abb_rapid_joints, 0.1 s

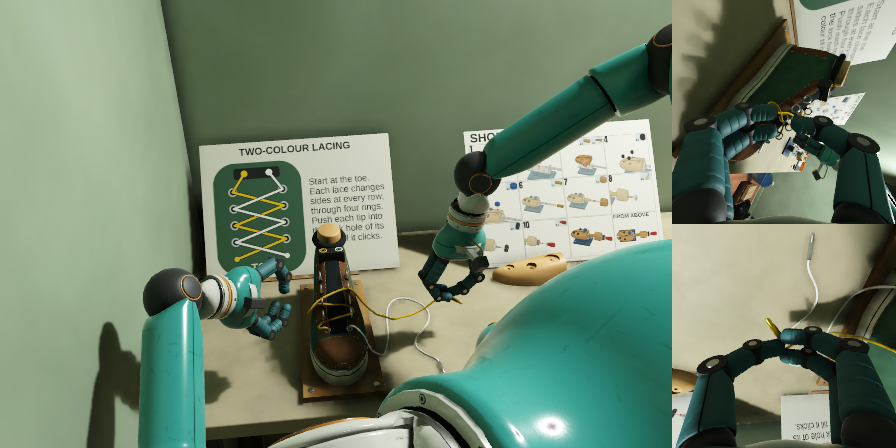R joints 117 64 -123 106 103 -44 -22, 486 -216 78, 13 10 -99, 22 97 13, 0, tips 0 -8 130, 12 5 131, -12 2 131. L joints 43 20 -5 95 64 -76 147, 566 52 129, 37 -78 -50, 28 -42 86, 12, tips 0 15 130, 12 -14 131, -12 -14 130. Torso joints 472. Base. Camera -125 320 613, 79 -42 -44, -49 -87 -5
T_ROB_R: MoveAbsJ [116.9,64.2,-122.8,105.9,103.4,-44.1,-22.3], vmax, fine, tool0;
T_ROB_R: g_MoveTo 0.0;
T_ROB_R: Set_thumb [0.0,-8.2,129.6];
T_ROB_R: Set_index [11.5,4.9,130.9];
T_ROB_R: Set_middle [-11.5,2.2,130.7];
T_ROB_L: MoveAbsJ [43.2,19.9,-4.5,95.5,64.0,-75.7,147.3], vmax, fine, tool0;
T_ROB_L: g_MoveTo 12.5;
T_ROB_L: Set_thumb [0.0,15.3,129.7];
T_ROB_L: Set_index [11.5,-14.3,130.7];
T_ROB_L: Set_middle [-11.5,-14.1,130.4];
Set_torso [471.8];
Set_base [0.0,0.0,0.0];

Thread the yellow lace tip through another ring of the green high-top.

T_ROB_R: MoveAbsJ [124.0,70.3,-124.0,113.4,98.9,-40.3,-6.5], vmax, fine, tool0;
T_ROB_R: Set_thumb [0.0,-6.0,128.5];
T_ROB_R: Set_index [11.5,2.9,129.8];
T_ROB_R: Set_middle [-11.5,0.1,129.6];
T_ROB_L: MoveAbsJ [43.1,19.9,-4.6,95.3,64.0,-75.6,147.3], vmax, fine, tool0;
T_ROB_L: Set_thumb [0.0,15.9,129.1];
T_ROB_L: Set_index [11.5,-14.4,130.6];
T_ROB_L: Set_middle [-11.5,-13.4,130.4];
Set_base [0.1,-0.1,0.0];
